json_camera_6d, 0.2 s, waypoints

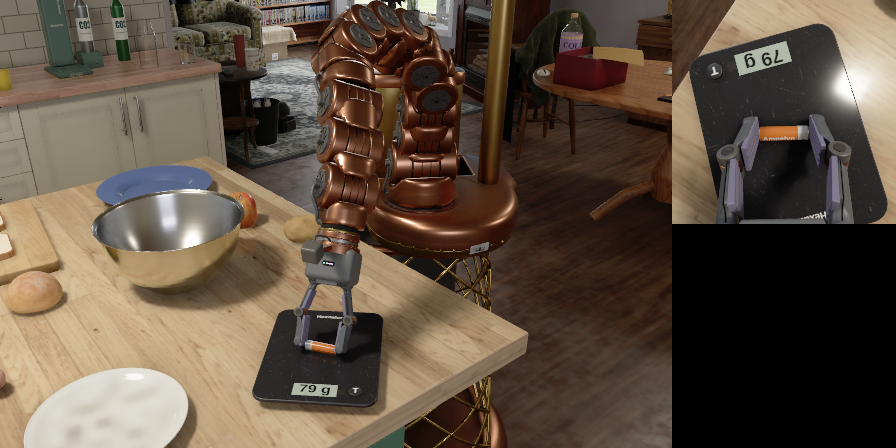R -21 168 930, -16 98 -10, -94 -12 31, 49. Camera 586, -2 -90 -43
{"arm": {"position": [-0.021, 0.168, 0.930], "rotation": [-0.293, -0.148, -0.945, -0.942, -0.125, 0.312], "gripper": 0.049}}

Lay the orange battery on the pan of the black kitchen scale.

{"arm": {"position": [-0.021, 0.168, 0.930], "rotation": [-0.293, -0.149, -0.944, -0.942, -0.124, 0.312], "gripper": 0.039}}
